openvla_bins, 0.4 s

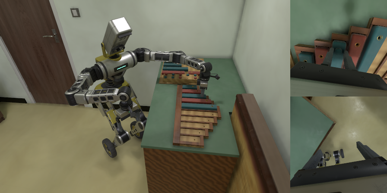R -88 154 1067, 7 80 60, -77 42 -48, 110. L 405 -20 1346, 7 80 59, -26 59 -77, 32. Base. Camera 1652, -7 -80 -60

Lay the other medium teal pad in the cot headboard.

128 128 128 128 128 128 255 128 128 128 128 128 128 86 128 128 128
